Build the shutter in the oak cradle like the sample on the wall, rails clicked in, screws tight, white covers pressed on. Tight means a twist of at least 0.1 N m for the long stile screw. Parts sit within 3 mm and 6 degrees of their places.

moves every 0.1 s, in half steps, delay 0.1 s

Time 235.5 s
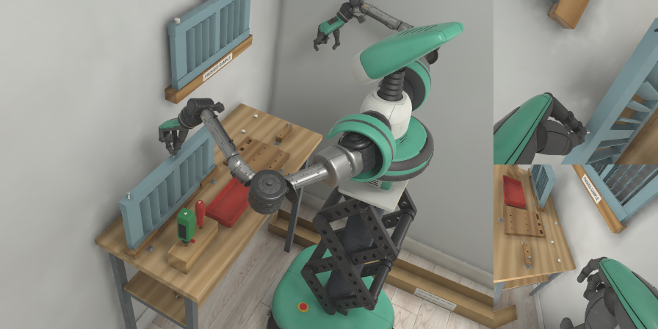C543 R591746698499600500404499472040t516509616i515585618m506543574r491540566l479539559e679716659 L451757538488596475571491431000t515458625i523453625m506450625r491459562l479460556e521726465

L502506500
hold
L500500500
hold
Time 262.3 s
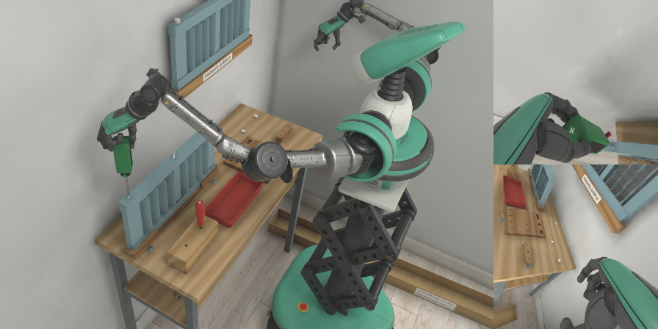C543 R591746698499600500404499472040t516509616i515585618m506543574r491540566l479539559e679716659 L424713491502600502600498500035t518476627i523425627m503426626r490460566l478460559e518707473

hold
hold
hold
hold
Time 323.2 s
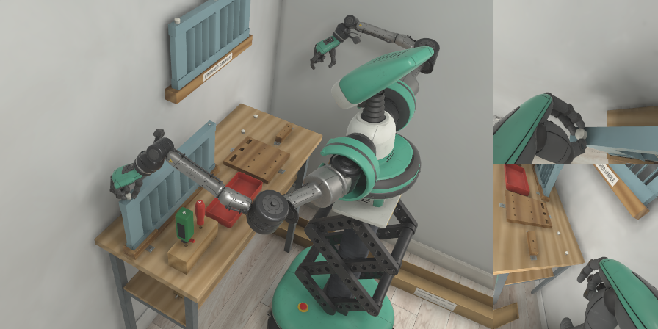C543 R591769697499600500404499472040t516509616i515585618m506543574r491540566l479539559e679723656 L423762491499600499600501499013t514469624i524440626m506442626r490458557l478459552e522738458

Lt501503500i500497500m500497500
L500500500t501504500i500495500m500493500r500501502l500501502
L500498500t500502500r500503504l500501504
L500490500i499497500r500502506l500501503
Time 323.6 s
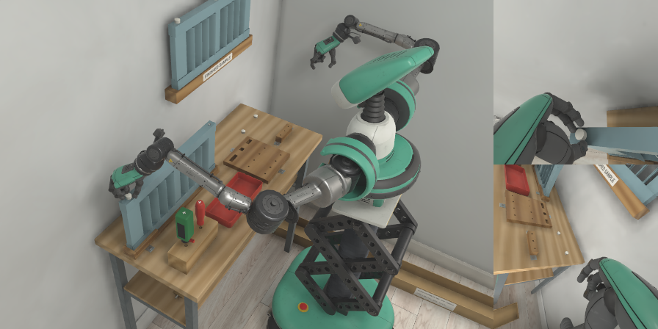C543 R591769698499600500404499472040t516509616i515585618m506543574r491540566l479539559e679723656 L423762491499600499600501499022t515473624i524435626m506436625r490459559l478460553e522738458

L500480500r500500505
L494478501501500498500l501500502
L488482501r500500502
L480490501501500496500r500500502
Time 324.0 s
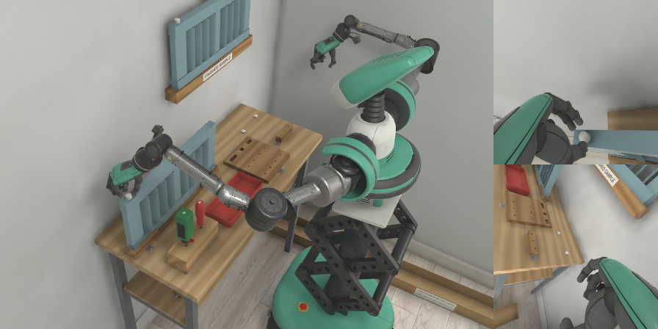C543 R591769697499600500404499472040t516509616i515585618m506543574r491540566l479539559e679723656 L422759491500600499600500499024t515473624i523433626m506434625r490460564l478460556e521737460

L476498502499500496500l500500502
L478506503499500496500
L486508501
L496512499l500501501
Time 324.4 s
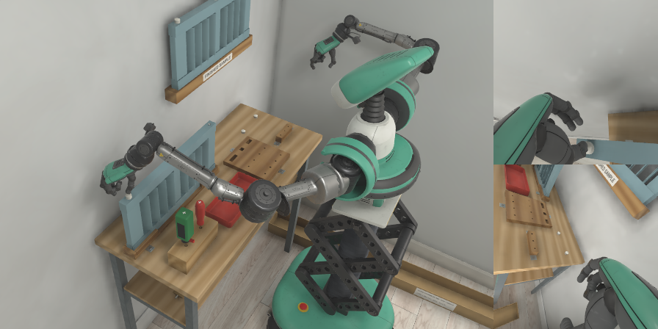C543 R591769698499600500404499472040t516509616i515585618m506543574r491540566l479539559e679723656 L417759492502600499600498499024t515473624i523433626m506434625r490460566l478460559e518735466

L500514498
L502520500
L500530498t500501501
L497536497
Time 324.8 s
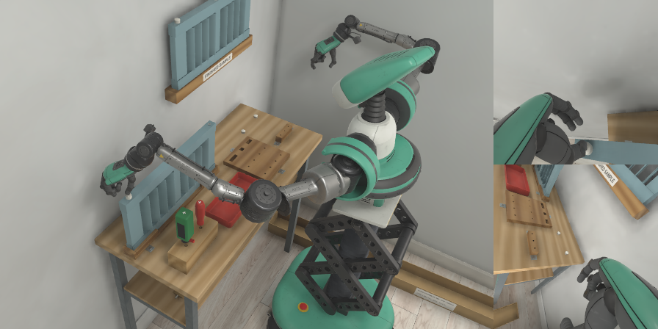C543 R591769698499600500404499472040t516509616i515585618m506543574r491540566l479539559e679723656 L418760492502600499600498499022t514471623i523433626m506434625r490460566l478461559e517736466

L495540497t501503502
L493542497t501505502
L493540496t502507503
L491530496t502509503
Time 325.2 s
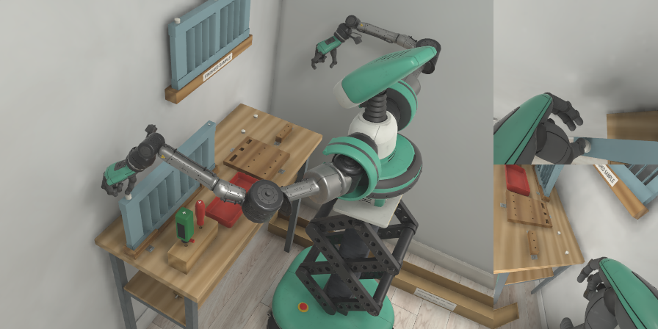C543 R592769698499600500404499472040t516509616i515585618m506543574r491540566l479539559e679723656 L418760492501600500600499499019t514467623i523433626m506434625r490460566l478461559e518736466

L490516494t503510503
L491504496t503511503
L493492497t503510502
L498490500t502508501
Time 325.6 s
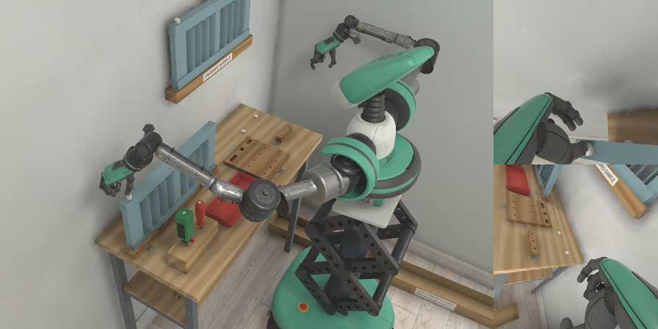C543 R591769697499600500404499472040t516509616i515585618m506543574r491540566l479539559e679723656 L417759492503600499600497499025t515473625i523433626m506434625r490460566l478461559e517736467

L502488500t501502500e501490498
Lt499496499
Lt498494499
hold
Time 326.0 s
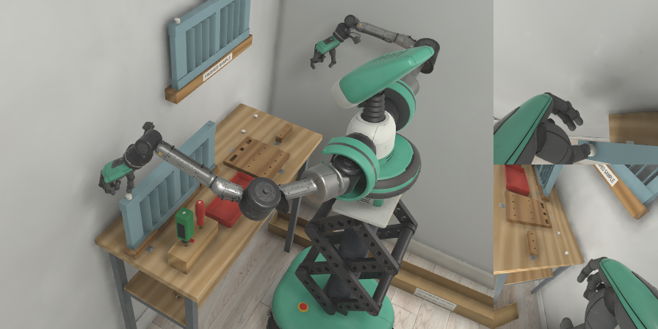C543 R591769698499600500404499472040t516509616i515585618m506543574r491540566l479539559e679723655 L417758492502600499600498499028t516476625i523433626m506434625r490460566l478461559e517734467

Lt499498499
hold
hold
L503482505t500502500i500499500m501498500
